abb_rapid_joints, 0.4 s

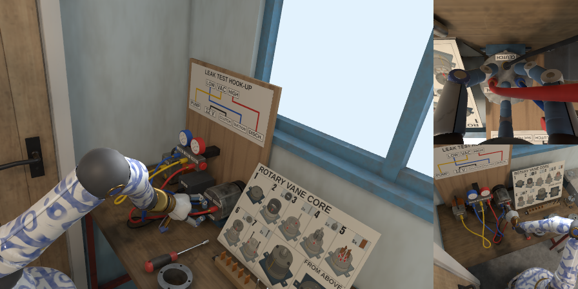R joints 49 40 56 123 37 -41 -113, 646 -61 870, 84 -15 -53, 42 79 44, 29, tips 0 -22 147, 20 12 147, -20 11 147. Torso joints 419. Base. Camera -35 -638 1536, 72 56 -41, 65 -75 10
MoveAbsJ [49.1,40.5,55.6,123.4,37.0,-41.4,-113.2], vmax, fine, tool0;
g_MoveTo 29.4;
Set_thumb [0.0,-21.9,146.6];
Set_index [20.3,11.9,146.7];
Set_middle [-19.5,11.5,147.2];
Set_torso [418.8];
Set_base [0.0,0.0,0.0];

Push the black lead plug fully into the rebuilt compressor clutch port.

MoveAbsJ [47.6,42.5,54.2,121.2,36.4,-41.5,-113.7], vmax, fine, tool0;
g_MoveTo 8.8;
Set_thumb [0.0,-14.4,146.6];
Set_index [13.9,8.2,146.7];
Set_middle [-11.8,6.6,147.0];
Set_base [0.2,0.0,0.0];
